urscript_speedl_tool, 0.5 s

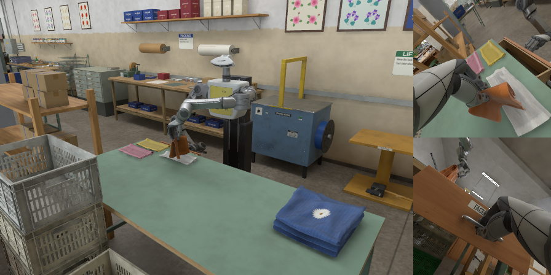R -198 907 2167, -59 42 -69, -28 -91 -32, 0, tips 18 44 134, 25 54 135, 7 50 134, -11 54 132. L -204 631 1782, 0 100 1, 77 0 -64, 4, tips 16 -34 135, 27 -53 135, 5 -56 137, -11 -52 131. Base. Camera 1600, 0 33 94, 100 1 0

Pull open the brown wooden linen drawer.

speedl(in_tool([-0.001, -0.032, -0.069, 0.00, 0.00, 0.00]), a=5) # right
rq_move(255) # right
set_thumb([0.004, 0.002, -0.001]) # right
set_index([0.000, -0.002, -0.003]) # right
set_middle([0.000, -0.002, -0.001]) # right
set_ring([0.000, 0.000, 0.000]) # right
speedl(in_tool([0.000, 0.000, 0.000, 0.00, 0.00, 0.00]), a=5) # left
rq_move(255) # left
set_thumb([0.000, 0.000, 0.000]) # left
set_index([0.000, 0.000, 0.000]) # left
set_middle([0.000, 0.000, 0.000]) # left
set_ring([0.000, 0.000, 0.000]) # left
set_base([0.000, 0.000, 0.000])
